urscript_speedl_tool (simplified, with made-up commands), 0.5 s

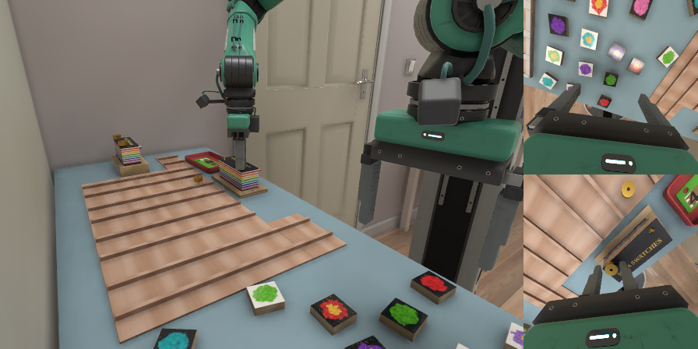R -50 229 711, 0 100 0, 4 0 100, 34. L 169 167 283, 0 100 0, -71 0 70, 110. Base. Camera 304, 0 34 94, 100 0 0

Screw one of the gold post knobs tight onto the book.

right: speedl(in_tool([-0.001, 0.002, 0.001, 0.00, 0.00, -1.75]), a=5)
right: rq_move(176)
left: speedl(in_tool([0.000, 0.000, 0.000, 0.00, 0.00, 0.00]), a=5)
left: rq_move(0)
set_base([0.000, 0.000, 0.000])
